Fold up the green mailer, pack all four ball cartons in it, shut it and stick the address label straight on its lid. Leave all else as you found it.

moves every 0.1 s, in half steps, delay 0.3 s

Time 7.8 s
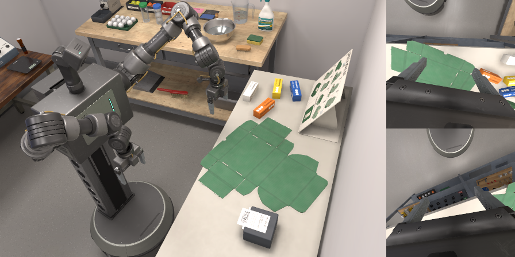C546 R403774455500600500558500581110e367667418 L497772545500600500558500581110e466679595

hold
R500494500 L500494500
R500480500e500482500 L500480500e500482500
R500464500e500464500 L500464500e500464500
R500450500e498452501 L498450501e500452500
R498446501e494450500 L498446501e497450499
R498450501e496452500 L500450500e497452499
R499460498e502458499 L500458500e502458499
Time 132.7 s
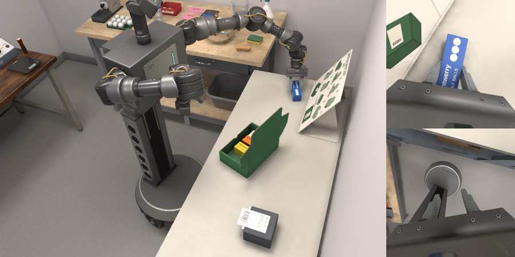C546 R457791544500600500500500400050e471693492 L608818613496591458400500508043e553724654

L500498500500500500490
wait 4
L497454499
L497410499
L492386490499496498500
L480398478500492500500
L462430451500484500500
L446468427501474502500
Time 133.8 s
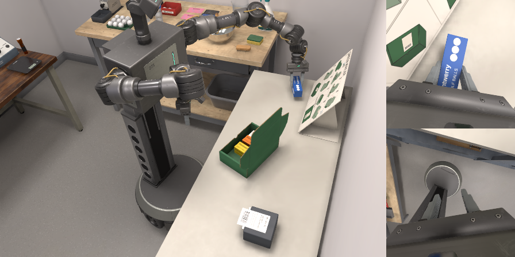C546 R457791544500600500500500400050e471693492 L608807613497591458400500507043e552719657

L436490412498468501500
L433494411498468501500
L431494412498468501500
L431492412498468501500e508496482
L430494410500468500500e516492465
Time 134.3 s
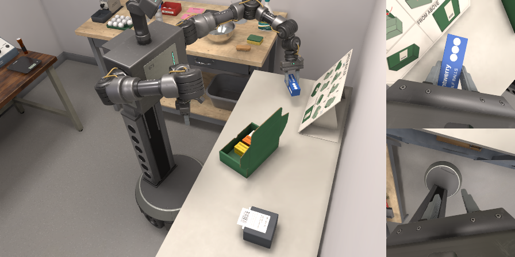C546 R457791544500600500500500400050e471693492 L596795598506591458401500487043e548712666

L432494409500468500500e523494450
L434494408500468500500e526492437
L434494413499468503500e528490421
L434494413498468501500e529486402
L433494411500468500500
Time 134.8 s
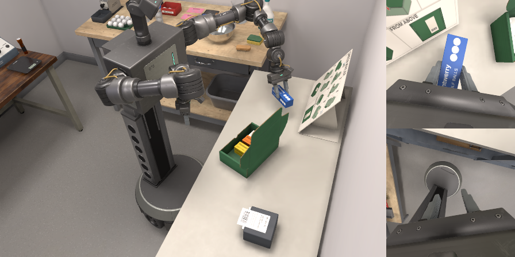C546 R457791544500600500500500400050e471693492 L579794575517591462408501460043e551712660

L433494411500468500500
L431496412500470500500
L430498414500476500500
L429498412500486500500
L428500415500494500500e484488372
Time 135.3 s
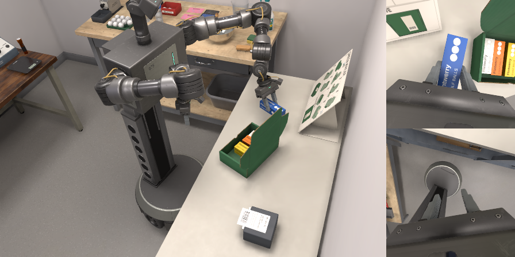C546 R457791544500600500500500400050e471693492 L562793553527591467423500436043e557709635

L427500413e475490372
L427500413e468490379
L427500413
L427500413
L429498412e447486392
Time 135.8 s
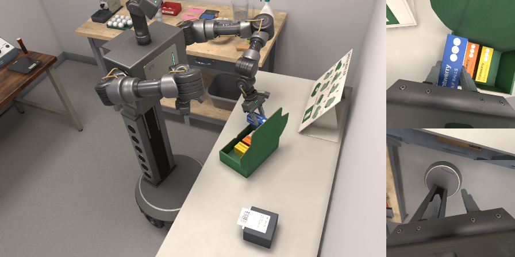C546 R457791544500600500500500400050e471693492 L544793531530591470429500429043e555707601

L429500412e436478392
L430500414e434484402
L439502426
L452500440
L468500459
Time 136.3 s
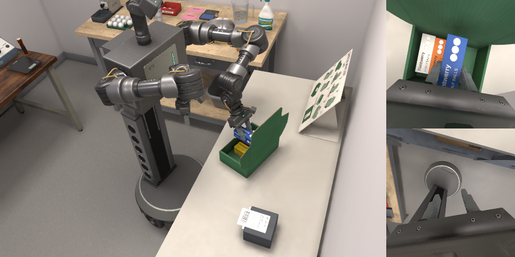C546 R457791544500600500500500400050e471693492 L526793509530591470429500429043e542704573

L479500474
L488500487
hold
hold
hold
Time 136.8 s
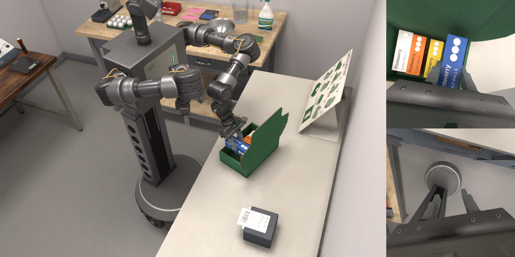C546 R457791544500600500500500400050e471693492 L516794497530591470429500429043e531705559

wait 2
L505528496
L510556494
L510570494
L508562492
L505546496
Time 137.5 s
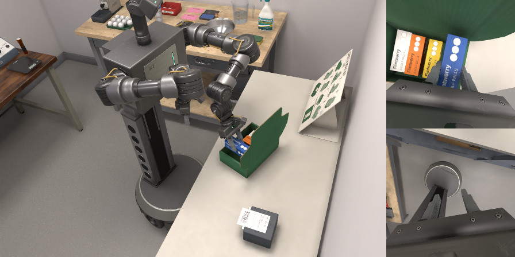C546 R457791544500600500500500400050e471693492 L516795496530591470429500430043e531706558

L502528499
L505512507
L509504511
L512498513
L511498511
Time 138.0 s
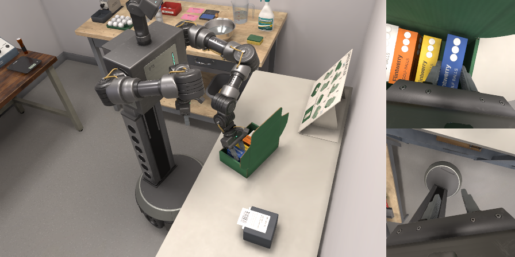C546 R457791543500600500500500400050e471693492 L518810495530591470429500430043e531717557

L508498508
L501498502
L490498491
L482498482e481496480
L485500485e486498482
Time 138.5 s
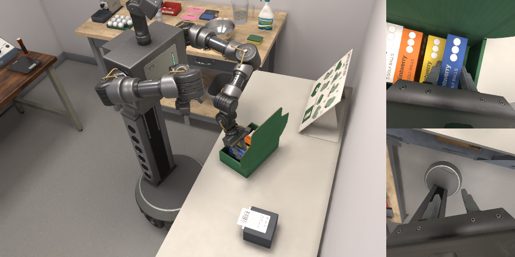C546 R457791544500600500500500400050e471693492 L520810497530591470429500430043e533717559

L493504494e492498492
L498510501e501506497
L501512502
L500518500
L500520500
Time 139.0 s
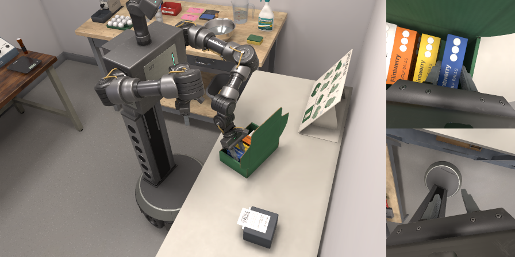C546 R457791543500600500500500400050e471694492 L518811494530591470429500429043e530717557

L498518501
L498514501
L500512500
L500510500500500500510
L498506501500500500506
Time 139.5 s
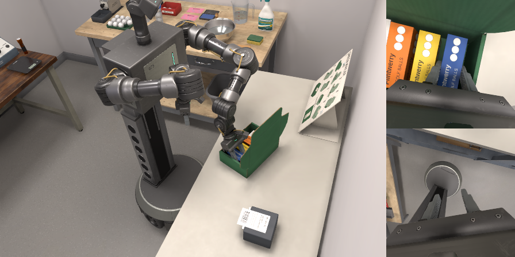C546 R457791543500600500500500400050e471693492 L518815495530591470429500429043e530720556

hold
hold
L500500500
hold
hold
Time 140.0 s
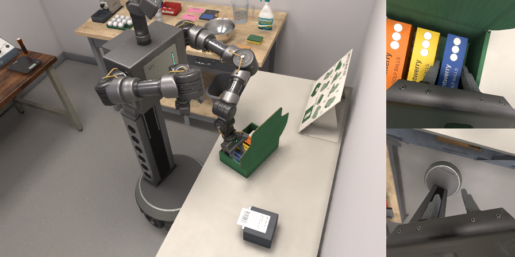C546 R457791544500600500500500400050e471693492 L518817495530591470429500430049e530722556

hold
R528482467 L497454503
R555466434 L496410506
R569456415 L502392510502506499500
R560462426 L506410515504512500500
R537476454 L507444512504510500500
L506478508
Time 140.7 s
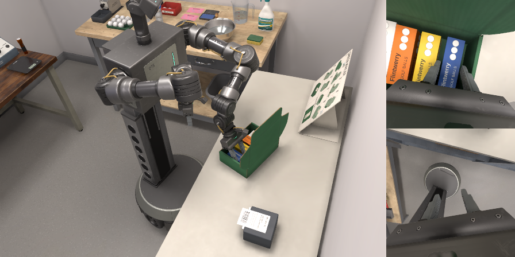C546 R462788538500600500500500400050e467691484 L518809496530590470429500430049e531716557

R503498501
hold
hold
hold
hold
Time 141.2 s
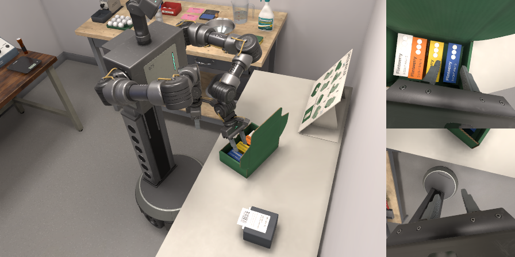C546 R471783528500600500500500400050e460687473 L519796498528591470425501434049e533707560

L499502503
hold
hold
hold
R482496473 L514480514504516500500e516476524
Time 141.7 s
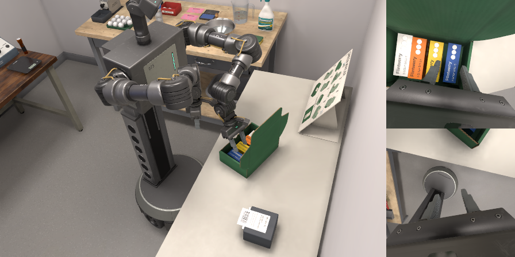C546 R470783527500600500500500400050e460687473 L518796498528591470425501434049e533707560

R469492446500498500500 L529462529509530501500e532460547
R474486431500492500500 L539450538511538500500e538452560
R493482430500484500500 L537452537513540501500
R518476432501480502500 L538454539513540501500
R537472437501478502500 L539454538513538501500
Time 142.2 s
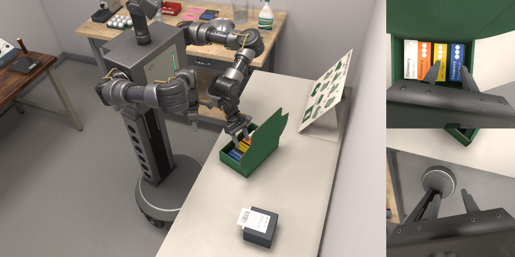C546 R467782521500600500501500400050e456686468 L522792501524592470417504444049e536703565

R550470447500478500500e468476481 L541454537511538500500
R556470451498478501500e479476491 L543456536511538500500
R557470450498478501500e485480495 L546456537513538499500
R556470453500478500500 L545458536513538501500
R556470451499478498500 L546458533513538501500
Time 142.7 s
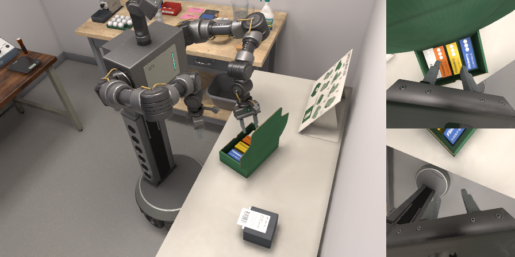C546 R473775505500600501519501402050e444683457 L532780510515595473403508476049e544693580

R557472449499478498500 L545458531513538501500
R557472450499476498500 L548456532513540499500
R557472450500476500500 L548456532513540499500
R557476450500478500500 L552458531511538500500
R561480449500478500500 L554464525512538502500
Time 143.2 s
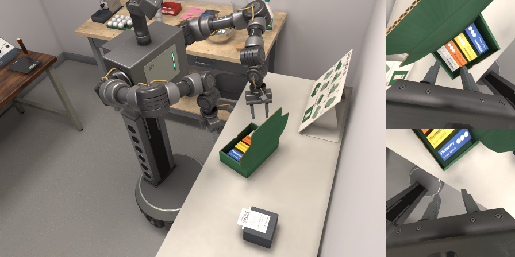C546 R488768492500600500538500408050e442679456 L543769519506598481401509511049e546684590

R561488449499478498500 L561476516513538501500
R562494446499478498500 L564486504513540499500
R560502447499476498500 L564504493513540499500
R559508450498478501500 L561514486513538499500
R552508457497480499500 L554520484510532498500
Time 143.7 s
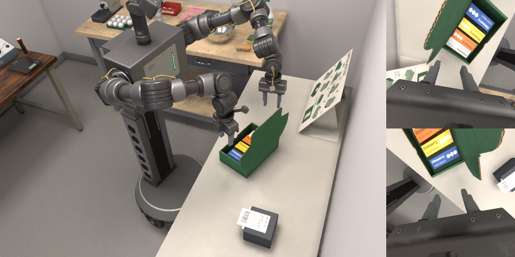C546 R503763479500600501556501417050e445677461 L558761525501599490411505544049e544678593

R542508465499484498500 L544516486508526499500
R527506476499490498500 L530512490506518498500
R517504484500494500500 L518506492504512498500
L507502497502506499500e496514484
hold
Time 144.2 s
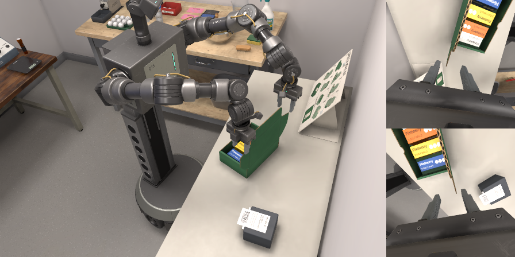C546 R516764468500600501569501428050e454680469 L571764522499600499427500568049e538681577

hold
hold
R500500500
R500514500500500500480 L500514500500500500482
R500540500 L500538500
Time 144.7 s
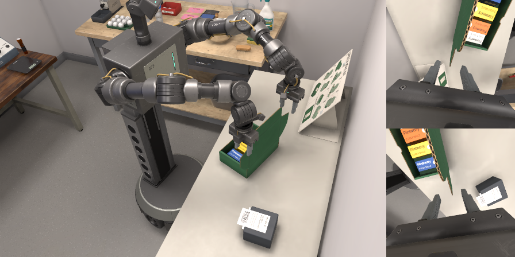C546 R517765467499600500570501429050e456682471 L573765521500600500429500571049e536684573

R500556500500500500460 L500556500500500500460
R500556500500500500464 L500554500500500500460
R500536500 L500538500500500500470
R498516501
R497508503500508500500 L496504502499492498500
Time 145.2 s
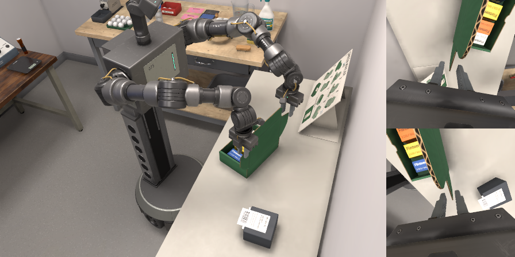C546 R518773467499600500570501429015e457686470 L573772521499600500430500571023e538687573

R493508505500524500500 L494504502500476500500
R492508508500536500500 L492504506500464500500
R491508510500540500500 L489504505500458500500
R492508512500542500500 L489504505500458500500
R493508514500544500500 L487504505500456500500
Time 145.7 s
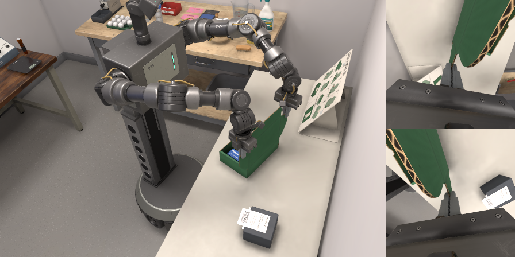C546 R517775468500600500563500422002e457688468 L572775523500600500423500563002e540690574

R495508513500542500500 L486504503500456500500
R497508514501542502500 L486504502500456500500
R497508514501542502500 L487504501501458502500
R497508514501542502500e499496503 L487504499501458502500
R500508515500544500500e500492506 L486504497500458500500e503498507
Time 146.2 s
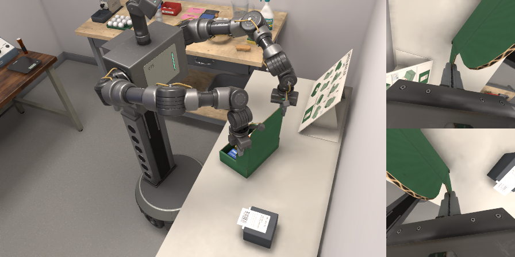C546 R515775471500600500532500405002e455689466 L568775525500600500405500532002e543691579

R500508515500544500500e502498504 L484504498500456500500e502494506
R502508514501542502500 L484504498500458500500
R503508514501542502500e505502507 L485504495501458502500
R504508516501542502500e506498510 L485504495501458502500e497496499
R506508515501542502500e508502510 L486504493501458502500e496494500
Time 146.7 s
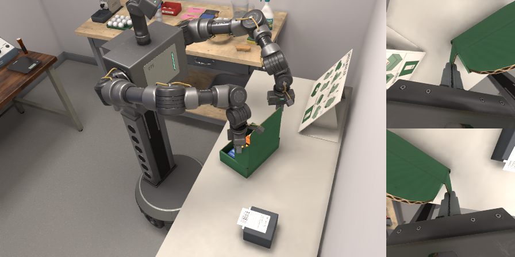C546 R514775475500600500495500400002e455689466 L564775525500600500400500496002e544691581

R506508515501542502500e509508507 L486504493501458502500e497498497
R508508514501542502500e509502511 L488504492501458502500e496498495
R508508514501542502500e509500511 L487504490501458502500e493494494
R510508513500542500500e509502511 L487504490500458500500
R510508513501542502500 L489504489500458500500
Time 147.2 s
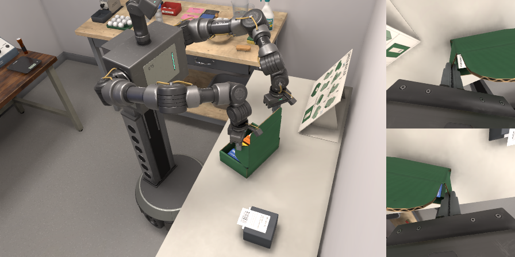C546 R515775479500600500460500408002e457689467 L560775524500600500408500461002e544690581

R512508513501542502500e512506514 L490504487501458502500
R513508512501540502500e511502515 L490504487501458502500e493498488
R513508512500540500500e511506515 L492504486501458502500e492496486
R506512515496534495500e500504500 L490508496496468495500
R491518521486518486500e488502481 L483514511486482486500
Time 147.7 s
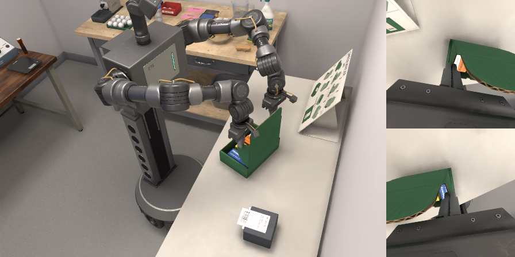C546 R517775482500600500430500429002e459689470 L557775522500600500428500430002e543690580

R478524526478504479500e482500473 L477520523478494479500
R473528528475500476500e487504479 L475524528476500478500
R475530528477500475500e498502494 L475526528476500478500e530524561
R478532524477500477500 L477526523476500478500e524528548
R479534522477500477500 L479528522476500478500
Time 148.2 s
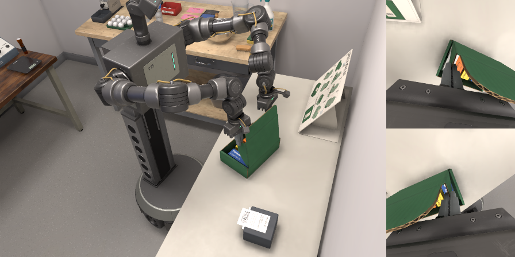C546 R515777487511599488418502443002e457688469 L553778524513599488442498418002e546689587

R479534522477500477500e525508535 L480530519477500477500
R478536520477500477500e534500555 L480530519478500479500
R480538519477500477500e542508571 L480532519478500479500
R485530515482500483526 L485524515483500485500
R490518508 L490512508493500494500
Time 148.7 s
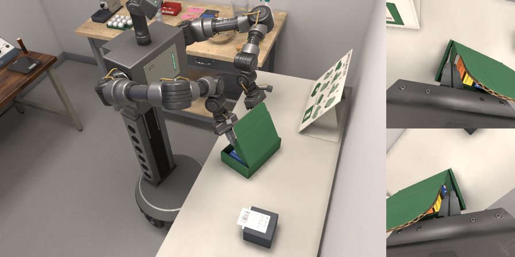C546 R510784492534588466419508441002e460689472 L547784529535587466441492420002e552695599

hold
hold
hold
hold
L498502501500502500500
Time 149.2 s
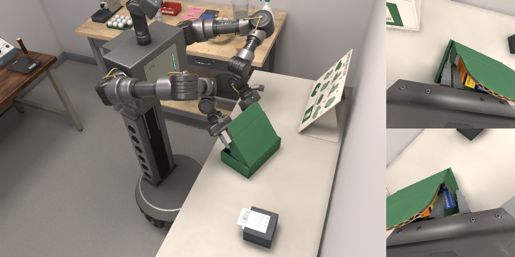C546 R508788495542580457420510440028e467690484 L545788532543580457440489421002e553701598

R500500500
L497502499
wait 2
R472504522503500501500e507492521
R445506540506500504500e508474540
R424506514514500514500e484470487
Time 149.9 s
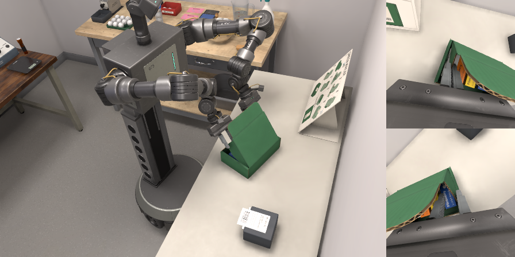C546 R507788495542580457420510440028e467690484 L545788532543580457440490421002e553701599

R418500469522500521517e446470412
R444482426525496520500
R477464408525492514500
R507448406523488510500
R527442418523488508500
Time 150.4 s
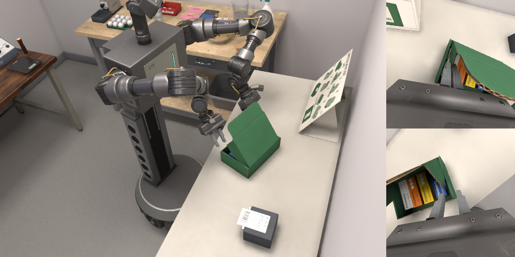C546 R494789497535587465420509441028e463685480 L545788532543579457439490421002e553701598

R556440453523488508500
R580446489523488508500
R596460523523488508500e527498524
R604476542523490508500e551508540
R602496553522490506500e565524549
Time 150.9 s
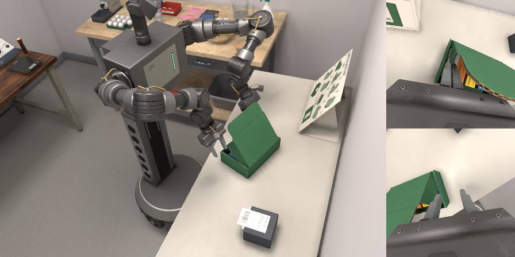C546 R497777477529595486424514436045e438680452 L544788532543580457440490421002e553701598

R598510559522490506500e570536555
R590524567519490505500
R578532568514492503500
R539534558509496501500
R500530541
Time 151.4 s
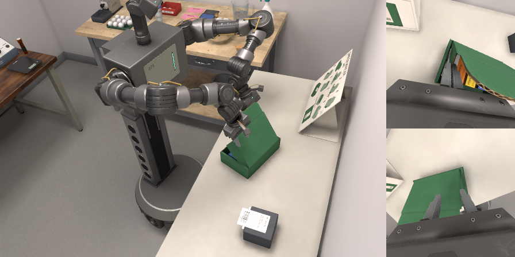C546 R522772487522597508429522433045e450684462 L544788532543580457440490421002e553701598

R481520523
R485512511 L500502500
hold
L502502499501500502526
R497504503 L502500499
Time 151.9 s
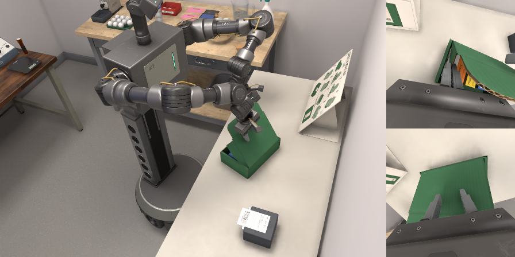C546 R530780500520597516432526432045e459692470 L544788532543580457439490421002e553701598

hold
hold
hold
hold
hold
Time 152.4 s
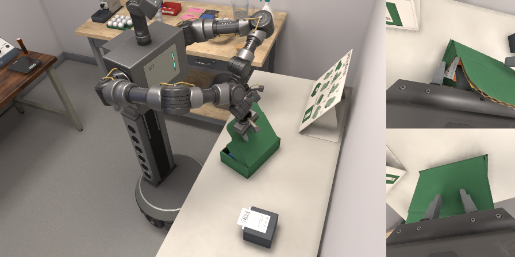C546 R529780500521597516432526432045e459692469 L545788532542580457440490421028e553701599

hold
L477504529503500501500
L463508558507500506500
L486508581514500514500
L528504590523498523500
L562492587527500528500
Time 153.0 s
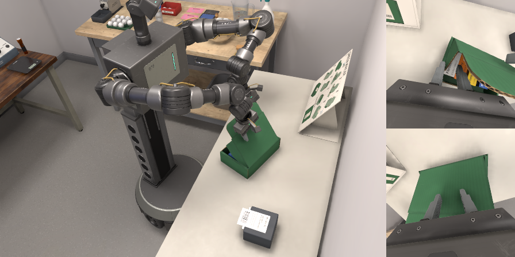C546 R529780500521597516432526432045e459692469 L542789535541581458440490421028e553701599

R499502503 L576478570525498529500e504474615
R494508507 L568460528510492524500
R487516512 L554448489494482518500
R479530517 L545444468486478514500
R475540523 L545444467485476515500
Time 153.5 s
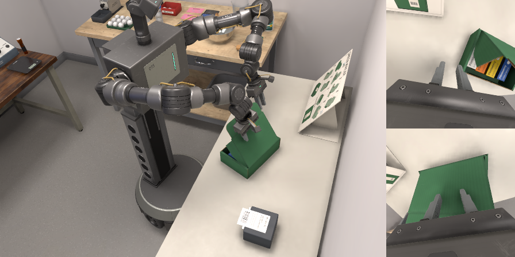C546 R529780501521597516431526432045e459692469 L553787554524594474443493419028e556698622

R475546523 L545442467484476513500
R482542518 L539442464484476513500
R489526511 L524438460484476513500
R496508502 L507438458484476513540
R504486494 L484440457484476513540e494474490
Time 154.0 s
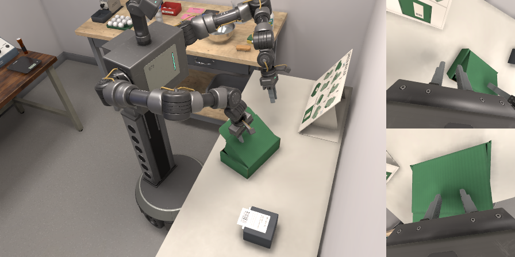C546 R524788506521597516432526432045e459696467 L564773547518593467461476411028e555694629

R512468487 L465446458484476513540
R523454477500500500500 L451452460484478513540
R529456466 L442458463484478513540
R531492444502500495500 L438464465485476515528
R528534421505502487500e480530461 L437468463485476515500
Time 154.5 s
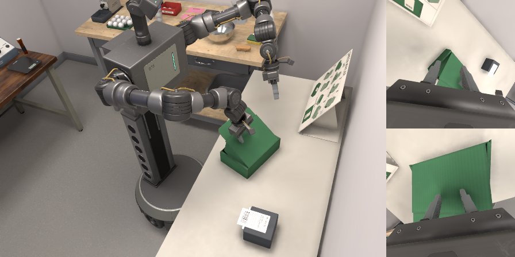C546 R525787505521597516431526432045e459696467 L562758537514589458484460410055e554688627

R524562406508504484500 L436472459483476516500
R521566405508504484500 L433476458484478513500
R520570412507502484500 L431484459484478513500e494486466
R519576425507502484500 L432490461484476513500
R514592451504502488500 L432496461483476516500
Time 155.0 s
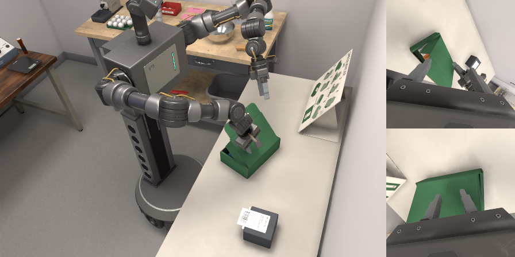C546 R532791487528594519433534434045e456699462 L546749527513584448509447416090e553686623

R505600476 L433500458483478516500
R496570500 L434504456485478515500
R487528512 L433508458485476515500
R486502514 L431508459484476513500e478488425
R489498511 L434506460484478513500e473486424
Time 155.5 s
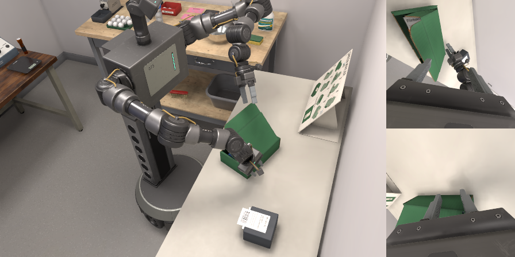C546 R535812474536590522435542436045e453718457 L529748517515578439532438428090e551683611

L448504467487482510500
R499500503 L465504478490486508500
L483504490
hold
L498498501
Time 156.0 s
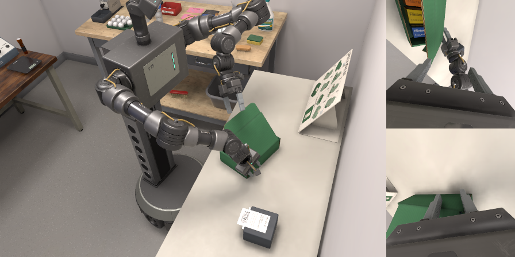C546 R533813476537590522436542436045e452720456 L514749507519572433551434444090e546681593

hold
hold
hold
R496500502 L502510499497500499500
R493500503500502500500 L504522498497502497500
L507526497497502497500
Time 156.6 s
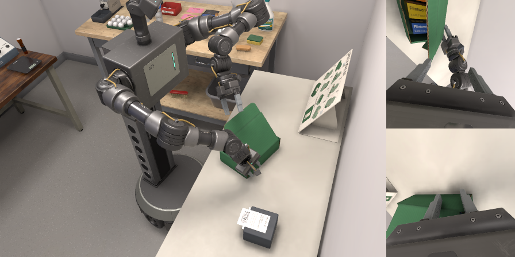C546 R533814476537590522436542436045e452720456 L512749506519571432553434446090e544680590

L508520494
L505518496
L500516500
L495518504
L493522505
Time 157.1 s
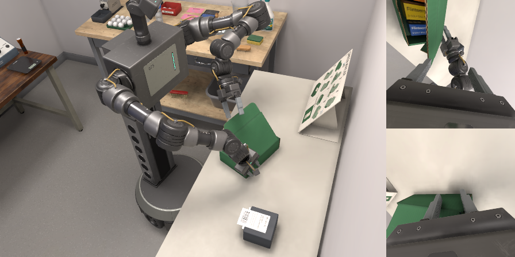C546 R532814477537590522435542437045e451720455 L514754505520569431551433447090e546685589

L490530508
L489538511500500500505
L490546508
L496552502499500498510
L507554491
